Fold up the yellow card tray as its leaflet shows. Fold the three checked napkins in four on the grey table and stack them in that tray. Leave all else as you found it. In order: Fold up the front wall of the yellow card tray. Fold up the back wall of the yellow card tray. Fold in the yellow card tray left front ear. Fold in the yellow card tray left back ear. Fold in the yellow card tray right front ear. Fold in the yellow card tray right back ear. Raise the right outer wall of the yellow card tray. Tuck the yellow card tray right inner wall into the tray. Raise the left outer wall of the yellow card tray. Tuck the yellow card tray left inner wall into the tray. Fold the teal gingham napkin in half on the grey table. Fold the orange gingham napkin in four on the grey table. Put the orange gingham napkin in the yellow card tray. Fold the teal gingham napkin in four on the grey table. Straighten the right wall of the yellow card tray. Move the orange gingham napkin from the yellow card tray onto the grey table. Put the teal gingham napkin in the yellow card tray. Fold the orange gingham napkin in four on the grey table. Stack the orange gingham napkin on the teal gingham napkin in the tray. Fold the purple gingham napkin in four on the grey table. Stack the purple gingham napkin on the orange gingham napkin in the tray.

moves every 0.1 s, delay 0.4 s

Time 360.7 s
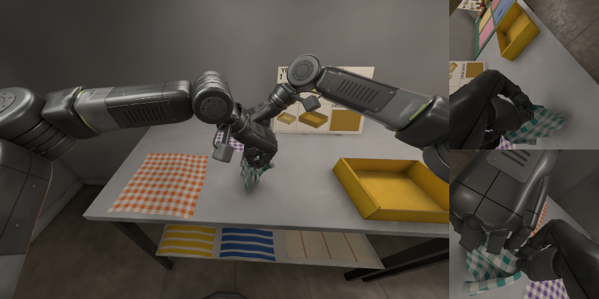C541 R514574339500600500400500500000t514542624i522551626m504552625r487547622l472549609e590537286 L513575318500598520400500500000t516460625i521446626m508449627r487453622l472451609e413532298 E503532

R484514499 L484514499
R485516500 L485515499
R486516500 L486516500
R487515500 L487516500
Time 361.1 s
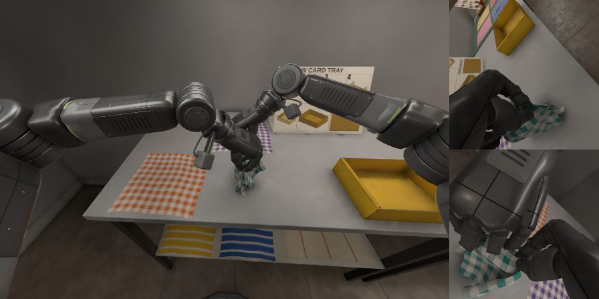C541 R507579339501600500400501500000t514542624i522551626m504552625r487547622l472549609e585539288 L506579318500598520400500500000t516460625i521446626m508449627r487453622l472451609e406536296 E503532

R487516499e491506505 L487516500
R487517500e490506505 L487516499
R488517500e490507505 L487517499
R489516500e492510504 L488517500
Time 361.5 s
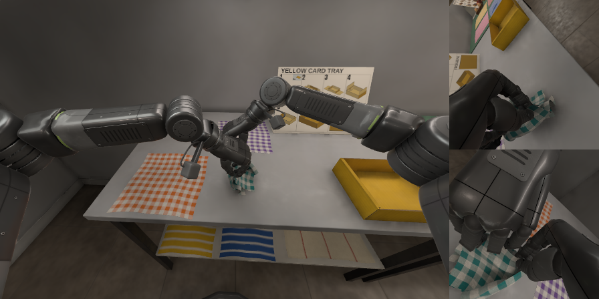C541 R501585339501600500400501500000t514542624i522551626m504552625r487547622l472549609e582542291 L500586319500598520400500500000t516460625i521446626m508449627r487453622l472451609e400539294 E503532

R490517499e492510504 L489517499
R490517499e492509504 L490517499
R491515499e492507503 L491514499
R493512499 L493512499
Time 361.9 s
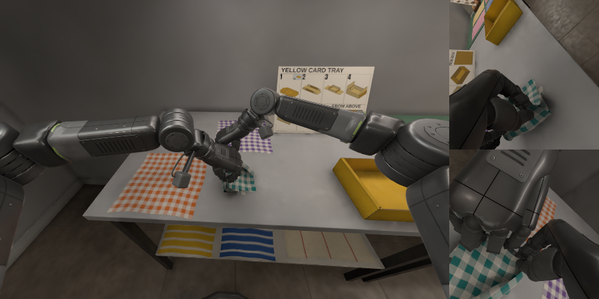C541 R496592339501600500400501500000t514542624i522551626m504552625r487547622l472549609e578544293 L495592319500598520400500500000t516460625i521446626m508449627r487453622l472451609e395543292 E503532

R495508500 L495508499
hold
R499501499 L499502499
hold
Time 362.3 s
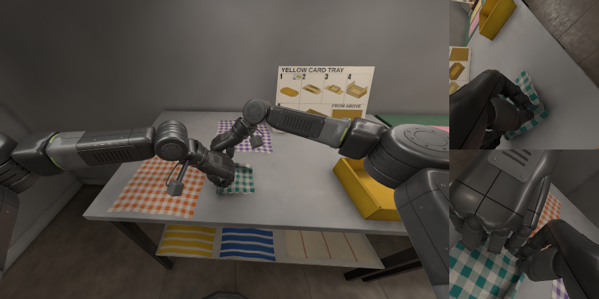C541 R491599339501600500400501500000t514542624i522551626m504552625r487547622l472549609e575547294 L490600319500598520400500500000t516460625i521446626m508449627r487453622l472451609e392547290 E503532

hold
L501499499
L500499499
R499499500 L499499500
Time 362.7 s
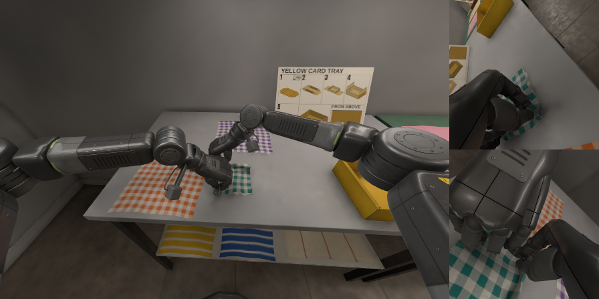C541 R490602340501600500400501500000t514542624i522551626m504552625r487547622l472549609e574549295 L489602319500598520400500500000t516460625i521446626m508449627r487453622l472451609e391549290 E503532

R497499500 L497498500
R495499499 L495498499
R494498499 L494498499
R493498499 L493498499
R493498500 L494498499
R494498500 L494498499
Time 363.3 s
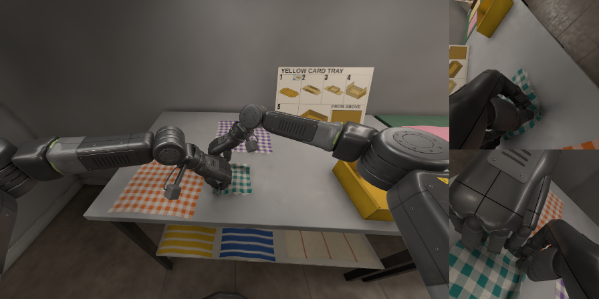C541 R489602340501600500400501500000t514542624i522551626m504552625r487547622l472549609e573549295 L488602319500598520400500500000t516460625i521446626m508449627r487453622l472451609e390549290 E503532

R495498499 L495498499
R496498499 L496498499
L498499499
hold
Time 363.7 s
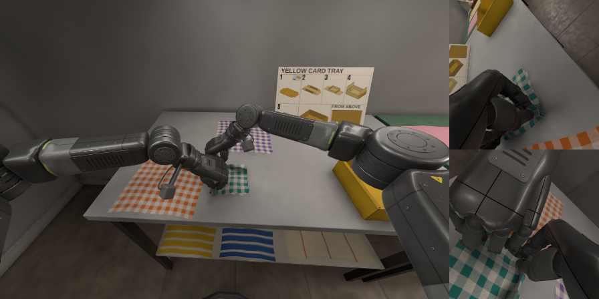C541 R487602340501600500400501500000t514542624i522551626m504552625r487547622l472549609e571549296 L486602319500598520400500500000t516460625i521446626m508449627r487453622l472451609e388549288 E503532

hold
hold
hold
hold
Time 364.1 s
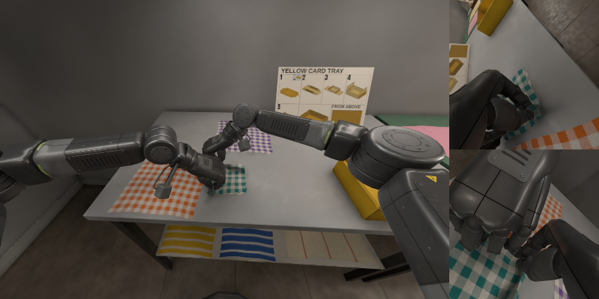C541 R485601340501600500400501500000t514542624i522551626m504552625r487547622l472549609e570549296 L484602319500598520400500500000t516460625i521446626m508449627r487453622l472451609e387549287 E503532

L502499499
hold
R502499499
hold
R501499499
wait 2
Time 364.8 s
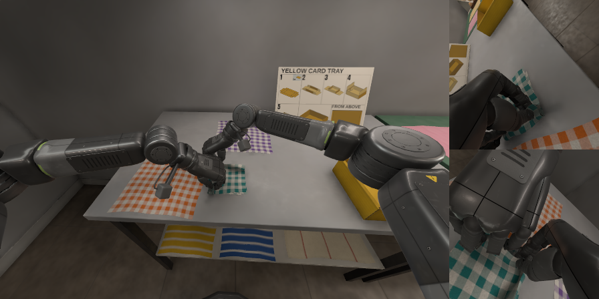C541 R485601340501600500400501500000t514542624i522551626m504552625r487547622l472549609e570549296 L484602319500598520400500500000t516460625i521446626m508449627r487453622l472451609e387549287 E503532

R501498499 L501497499
R502496499 L502495499
R503492499 L503492499
R504490499 L504490499
R504489499 L504489499
R504489499 L504490499
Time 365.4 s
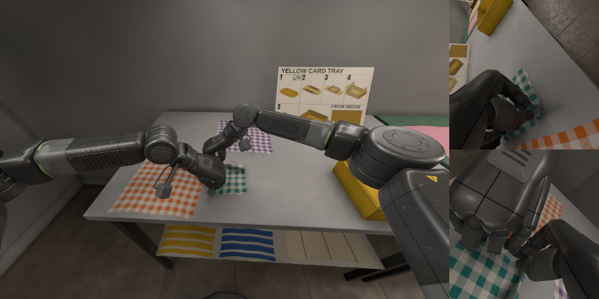C541 R485601340501600500400501500000t514542624i522551626m504552625r487547622l472549609e570549296 L484601319500598520400500500000t516460625i521446626m508449627r487453622l472451609e387549287 E503532

R504489499 L503490499e504493502
R503490499e501493499 L503490498
R503492498 L503491498
R502493499 L503493498
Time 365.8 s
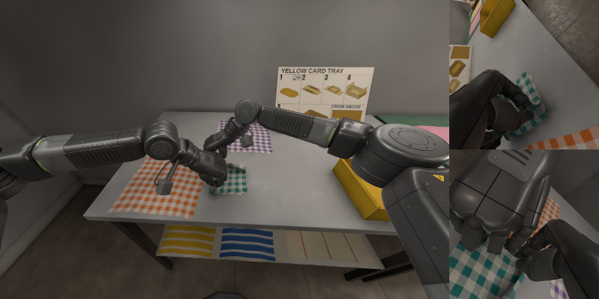C541 R486598340501600500400501500000t514542624i522551626m504552625r487547622l472549609e571548296 L485598319500598520400500500000t516460625i521446626m508449627r487453622l472451609e388548288 E503532

L502496499
hold
R501499499
hold
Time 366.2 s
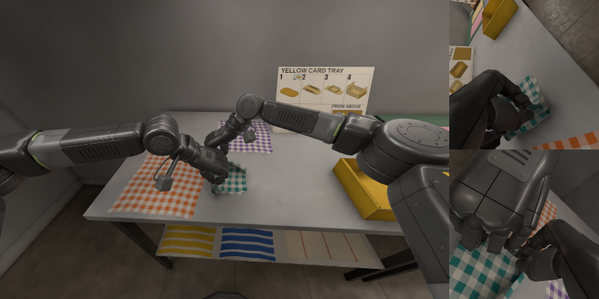C541 R487594340501600500400501500000t514542624i522551626m504552625r487547622l472549609e572545295 L486594319500598520400500500000t516460625i521446626m508449627r487453622l472451609e389545288 E503532

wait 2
R503496499 L503496499
R507492499500500499500 L507492499500500499500
R511488498 L511487499
R514485498500500498500 L513485498500500498500
R516483498500500498500 L515482498500500498500
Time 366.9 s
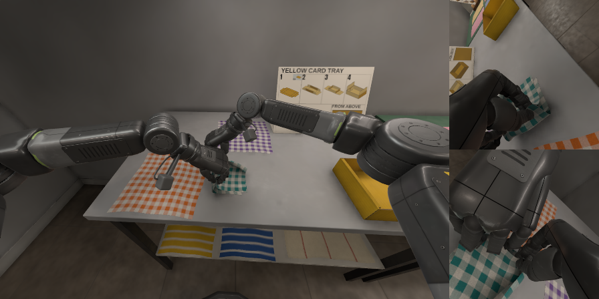C541 R487594340501600500400501500000t514542624i522551626m504552625r487547622l472549609e572545295 L487594319500598520400500500000t516460625i521446626m508449627r487453622l472451609e389545288 E503532

R516482498500500497500 L516482498500500497500
R517482499500500497500 L517481498
R517481499500500497500 L517481498500500497500
R517481498e507488495 L517481499
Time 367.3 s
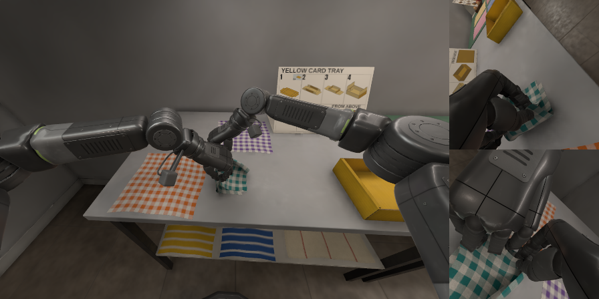C541 R491590340502600500400502500000t514542624i522551626m504552625r487547622l472549609e574543294 L490590319502598520400501500000t516460625i521446626m508449627r487453622l472451609e391543289 E503532

R518482498500500497500 L517481498500499497500
R519482498500500496500 L518481498501499497500e511488504
R519484498500500496500 L518483498501500496500
R519486499500500495500 L519485499500500495500
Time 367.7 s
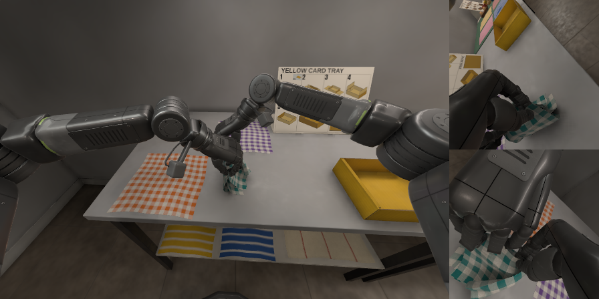C541 R498583339506600500400506500000t514542624i522551626m504552625r487547622l472549609e577539292 L497583319505598520400505501000t516460625i521446626m508449627r487453622l472451609e396541292 E503532

R520487499500500494500 L520486498500500493500
R520488498500500493500 L521488498500500493500
R521490498500500492500 L521490498500500493500
R522492498500500491500e502489495 L522492498500500492500
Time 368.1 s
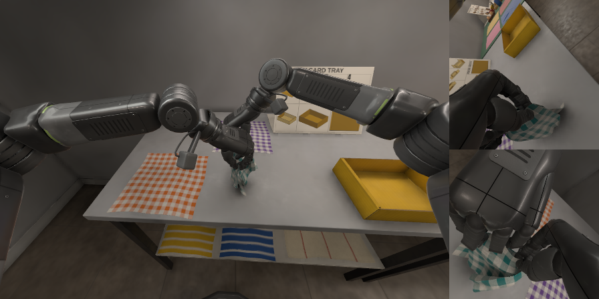C541 R505576339510599500401510500000t514542624i522551626m504552625r487547622l472549609e580534290 L504576318509597521400509500000t516460625i521446626m508449627r487453622l472451609e400536294 E503532

R522496498500500491500e502488495 L522496497500500491500
R521499498500500490500e500491498 L521499497501500489500
R518503498500499489500 L520502498501500489500
R511502498500500492500 L512502498500500492500
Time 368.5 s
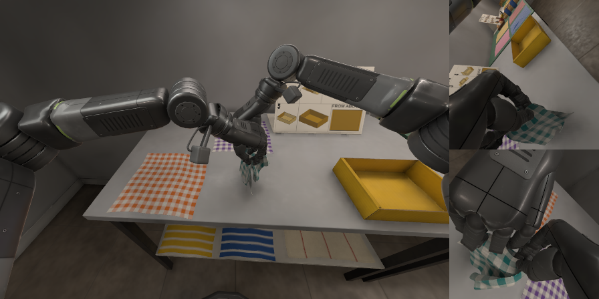C541 R514572339519598500402519500000t514542624i522551626m504552625r487547622l472549609e582531288 L512571318518596520402518500000t516460625i521446626m508449627r487453622l472451609e404537296 E503532

R504500498
R501499499500500499500 L500498499
hold
L500499499
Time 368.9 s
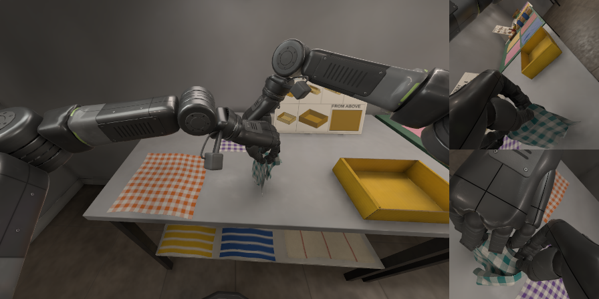C541 R522572338532595500405532500000t514542624i522551626m504552625r487547622l472549609e582527287 L521571318531593521405531500000t516460625i521446626m508449627r487453622l472451609e407540298 E503532

R499499499
hold
R498499499 L498500499
R498499499
